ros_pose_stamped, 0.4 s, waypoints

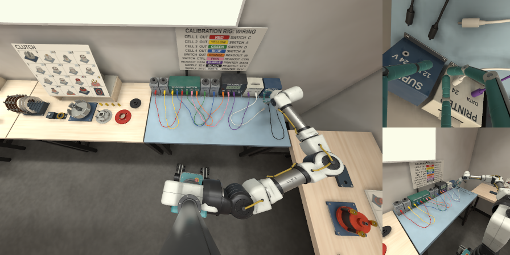R 759 -483 84, 54 1 -84, -12 99 -6, 21, tips 0 -34 199, 7 4 200, -8 4 200. Base. Camera 118 -2 918, 36 5 -93, 13 -99 -1
pose: {position: {x: 0.7586, y: -0.4835, z: 0.0835}, orientation: {x: -0.066, y: 0.958, z: -0.013, w: 0.280}}
gripper: {position: 0.0214}
thumb: {thumb_x: 0.0000, thumb_y: -0.0343, thumb_z: 0.1990}
index: {index_x: 0.0071, index_y: 0.0041, index_z: 0.1997}
middle: {middle_x: -0.0078, middle_y: 0.0043, middle_z: 0.1997}
base: {forward: 0.0000, left: 0.0000, turn_left: 0.000}

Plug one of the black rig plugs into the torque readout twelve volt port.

pose: {position: {x: 0.7349, y: -0.5394, z: 0.0608}, orientation: {x: -0.045, y: 0.960, z: 0.011, w: 0.276}}
gripper: {position: 0.0221}
thumb: {thumb_x: 0.0000, thumb_y: -0.0356, thumb_z: 0.2001}
index: {index_x: 0.0069, index_y: 0.0039, index_z: 0.1997}
middle: {middle_x: -0.0080, middle_y: 0.0040, middle_z: 0.1990}
base: {forward: -0.0001, left: 0.0000, turn_left: 0.000}
